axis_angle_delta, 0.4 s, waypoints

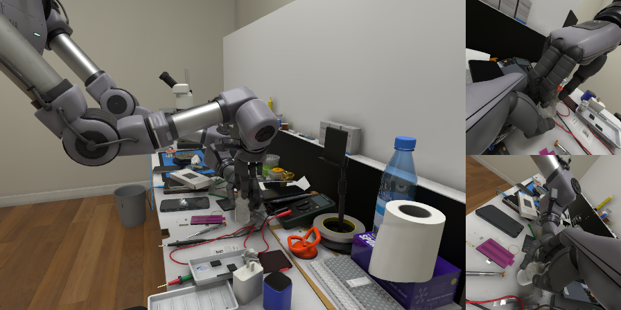R 537 -105 90, -1 0 -100, 19 98 0, 31, tips 15 23 124, 22 69 125, 5 68 125, -12 42 60, -27 39 55. L 535 -105 48, -36 -79 -50, -91 42 -1, 31, tips 17 -24 124, 22 -69 125, 5 -70 124, -12 -43 56, -28 -40 51. Base. Camera 319 -733 378, 28 92 -28, 96 -29 -1

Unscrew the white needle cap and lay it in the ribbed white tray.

right position: -0.2 0.1 -0.1; rotation: 0.01 -0.01 -1.00 22.3; gripper: 2.9; thumb: 0.0 0.2 0.1; index: 0.0 0.0 0.1; middle: 0.0 0.1 0.0; ring: 0.0 -0.1 0.6; little: 0.0 -0.1 0.4
left position: -0.5 0.1 -0.7; rotation: 0.64 0.77 0.03 0.6; gripper: 1.6; thumb: 0.3 -4.6 -2.1; index: -0.2 2.6 -0.9; middle: 0.0 2.4 -1.0; ring: 0.0 0.0 0.0; little: 0.0 0.0 0.0
